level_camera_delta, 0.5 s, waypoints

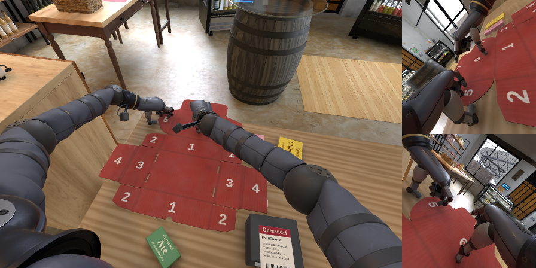R -25 573 570, -10 91 40, -22 -41 89, 71, tips 13 -11 122, 16 106 124, 6 44 74, -10 40 67, -22 39 59. L -162 605 584, 24 97 8, -92 25 -29, 30, tips 15 -16 107, 16 -78 108, 6 -43 74, -10 -41 66, -21 -39 60. Base. Head 20 50. Camera 1409, 0 76 64, 100 0 0

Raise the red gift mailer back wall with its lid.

R503514500503501501505t505495498i501500500m500500501r500500500l500500500 L509504504499499500501t501501501i500500500m500500500r500500500l500500500 B500500499 E499500
